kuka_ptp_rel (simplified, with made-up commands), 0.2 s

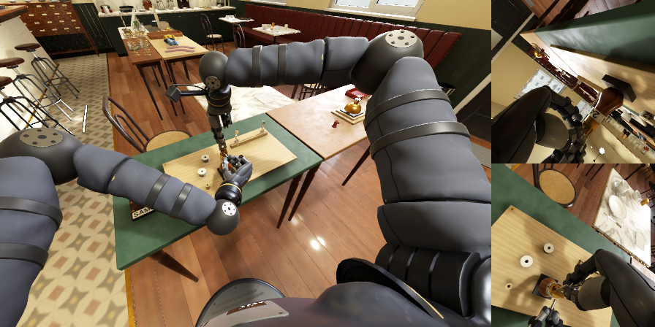R joints 113 25 -107 93 92 -76 62, 551 -72 992, -29 -8 -95, 95 6 -30, 0, tips 15 40 124, 24 52 126, 6 54 125, -10 42 56, -22 42 51. L joints 95 3 -120 121 0 -87 12, 493 -82 949, 99 16 0, -15 93 34, 5, tips 16 -36 124, 24 -57 125, 7 -55 125, -10 -43 56, -22 -42 51. Torso joints 626. Base. Camera 126 -24 1336, 64 -20 -74, -30 -95 0

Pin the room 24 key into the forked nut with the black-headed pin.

R: PTP_REL {A1 0.20, A2 -0.31, A3 -0.24, A4 0.08, A5 -0.36, A6 -0.32, A7 1.17}
L: PTP_REL {A1 0.06, A2 -0.03, A3 -0.05, A4 0.00, A5 0.08, A6 -0.03, A7 -0.16}
L: GRIP(0.0)
L: SET_thumb({thumb_x -1.1, thumb_y 1.2, thumb_z 0.1})
L: SET_middle({middle_x -0.6, middle_y 0.9, middle_z -0.6})
